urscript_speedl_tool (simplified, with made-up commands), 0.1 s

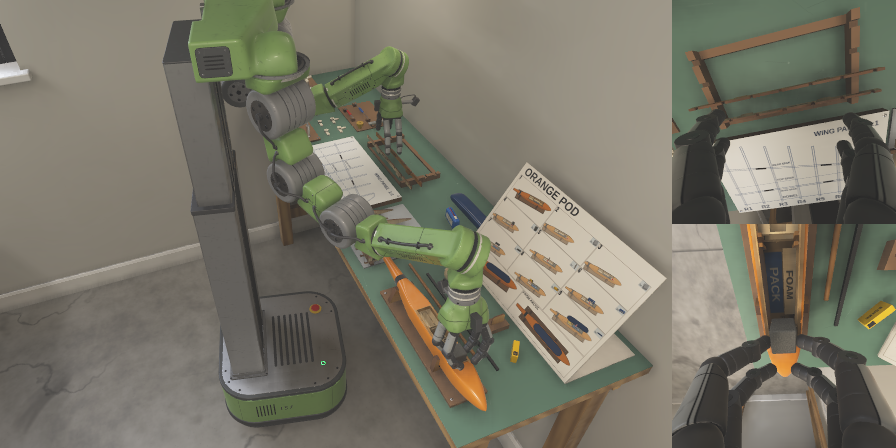R 238 903 636, 8 98 -20, 94 -1 35, 25, tips 18 -21 147, 18 21 147, -18 16 145, -18 -17 145. L 150 895 1457, 0 100 0, 14 0 -99, 126, tips 18 74 147, 18 -74 147, -18 -74 147, -18 74 147. Base. Camera 998, -1 65 76, 100 2 0

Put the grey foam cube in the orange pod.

right: speedl(in_tool([0.004, 0.001, 0.021, 0.00, 0.00, 0.00]), a=5)
right: rq_move(233)
right: set_thumb([0.000, -0.005, 0.009])
right: set_index([0.000, 0.001, 0.011])
right: set_middle([0.000, 0.011, 0.008])
right: set_ring([0.000, 0.000, 0.000])
left: speedl(in_tool([0.000, 0.000, 0.000, 0.00, 0.00, 0.00]), a=5)
left: rq_move(0)
left: set_thumb([0.000, 0.000, 0.000])
left: set_index([0.000, 0.000, 0.000])
left: set_middle([0.000, 0.000, 0.000])
left: set_ring([0.000, 0.000, 0.000])
set_base([0.000, 0.000, 0.00])
